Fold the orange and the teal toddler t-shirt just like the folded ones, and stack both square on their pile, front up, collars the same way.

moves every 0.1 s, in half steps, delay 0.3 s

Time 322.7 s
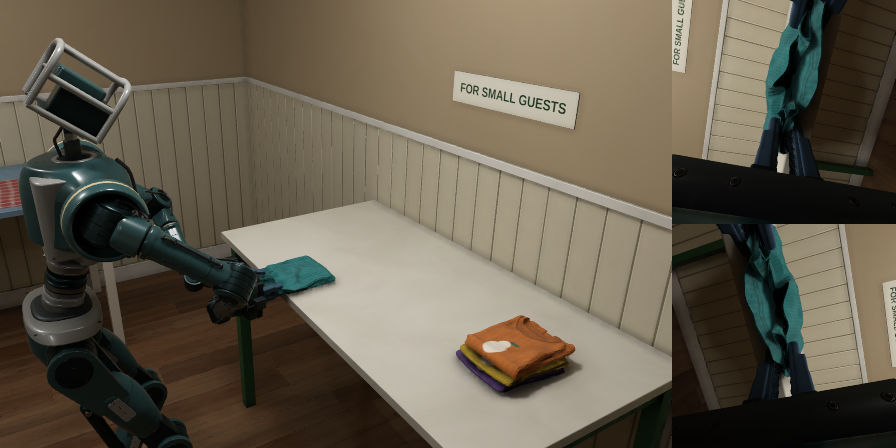C522 R458718645571507570506400504012e441665555 L444717669596507529494600497012e352668699

hold
hold
L500500500500500500490
hold
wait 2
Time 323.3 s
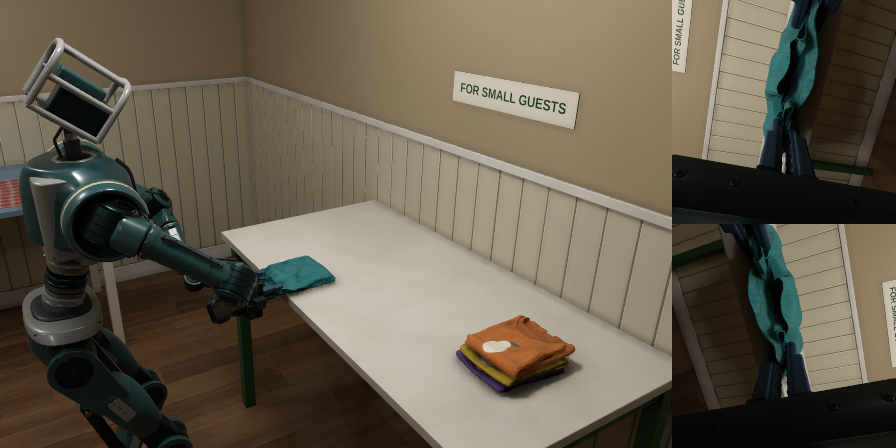C522 R458718645571507570506400504007e442664555 L444717669596507529494600496006e352668699

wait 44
R500490500498500506500 L502488501496500505500
R502478501495500511500 L503476502493500510500
R505466504491500516500 L506466505491500516500e503462527
R508458503488500521500 L506462505490500520500
R506454505486500522500e527446487 L506458505486500522500
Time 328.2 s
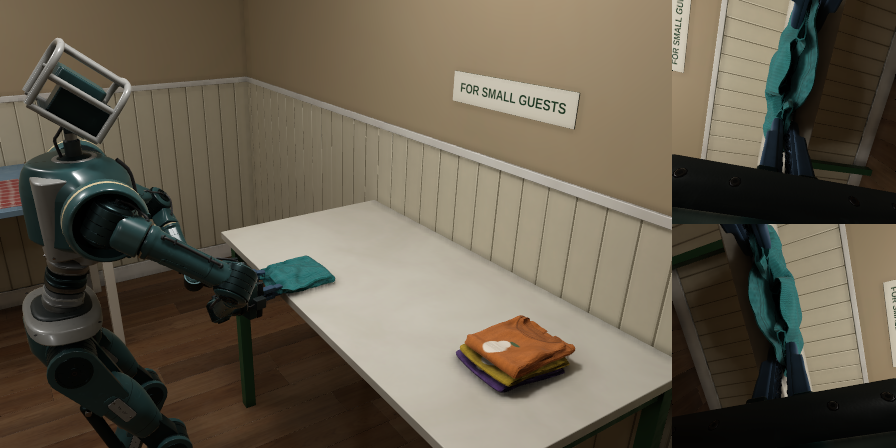C522 R458717645571509570508400504007e442664554 L444716669595509528492600495005e352667700

R505456504488500521500e524444490 L505456504486500522500
R503458502488500521500 L505456504486500522500
R503456502486498522500 L505458504486500522500
R503458502486498522500 L503460502488500523500
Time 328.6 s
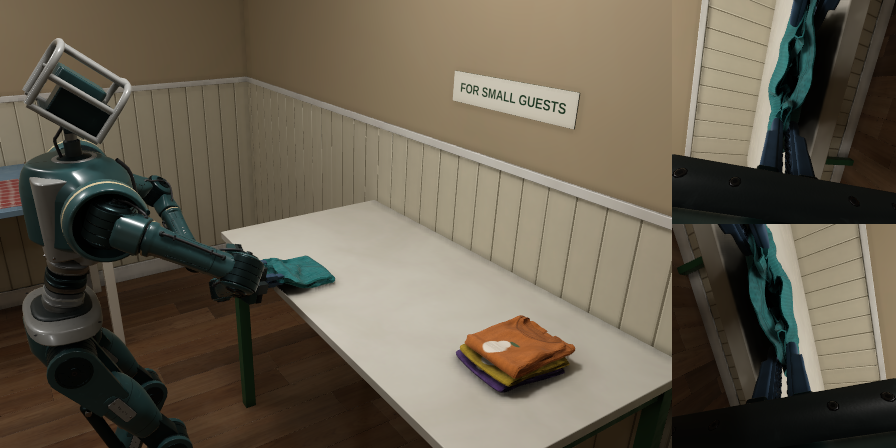C522 R459708646569524568522403513007e447654551 L445708670593524527479597487005e352659706

R502458504486500522500 L506458502489500522500
R503458502486500522500 L505458504486500522500
R503460502486500522500 L504460505486498522500
R503460502488500523500e507440500 L503460502486498522500e513440507
